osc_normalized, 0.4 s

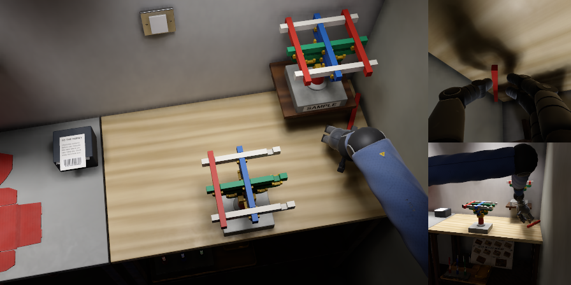R 942 -448 59, 55 -1 -83, 7 100 4, 27, tips 0 -26 177, 15 24 178, -15 24 178. Base. Camera 169 -286 1343, 44 15 -88, 30 -95 -1

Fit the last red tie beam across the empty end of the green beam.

[0.039, -0.084, -0.005, 0.015, 0.250, 0.094, 0.64, 0.000, 0.000, 0.000, 0.000, 0.000, 0.000, 0.000, 0.000, 0.000, 0.000, 0.000, 0.000]
